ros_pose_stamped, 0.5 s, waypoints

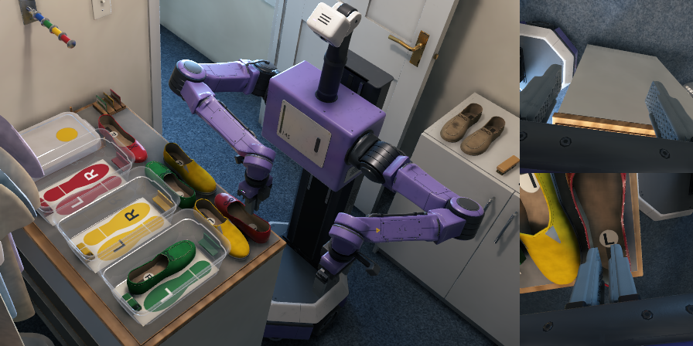R 359 34 909, 0 0 -100, -100 -1 0, 12. L 418 379 980, 0 0 -100, 100 0 0, 94. Base. Camera 1214 729 2204, -54 -43 -72, -71 70 11
right_pose: {position: {x: 0.3594, y: 0.0340, z: 0.9089}, orientation: {x: 0.709, y: -0.705, z: -0.001, w: 0.001}}
right_gripper: {position: 0.0120}
left_pose: {position: {x: 0.4180, y: 0.3789, z: 0.9797}, orientation: {x: 0.708, y: 0.707, z: 0.000, w: 0.000}}
left_gripper: {position: 0.0940}
base: {forward: 0.0000, left: 0.0000, turn_left: 0.000}

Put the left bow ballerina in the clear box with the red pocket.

right_pose: {position: {x: 0.3575, y: 0.0327, z: 0.8464}, orientation: {x: 0.709, y: -0.705, z: -0.001, w: 0.001}}
left_pose: {position: {x: 0.4183, y: 0.3789, z: 0.9796}, orientation: {x: 0.708, y: 0.707, z: 0.000, w: 0.000}}
